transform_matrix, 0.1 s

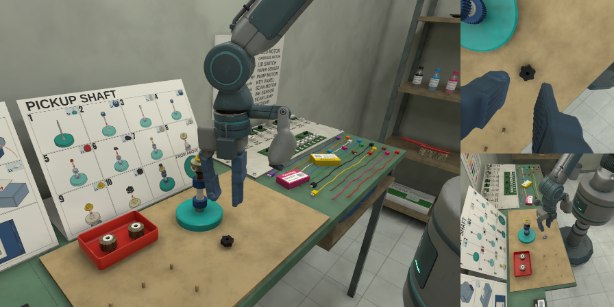R 515 173 924, -9 -2 -100, -97 -22 9, 30. Base. Camera 283 630 1248, 43 -80 -41, -87 -50 6
matrix: 0.217 -0.972 -0.087 0.515 -0.976 -0.216 -0.023 0.173 0.004 0.090 -0.996 0.924; gripper: 0.030
base: 0.000 0.000 0.000

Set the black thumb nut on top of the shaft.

matrix: 0.218 -0.971 -0.095 0.507 -0.976 -0.216 -0.024 0.177 0.003 0.098 -0.995 0.880
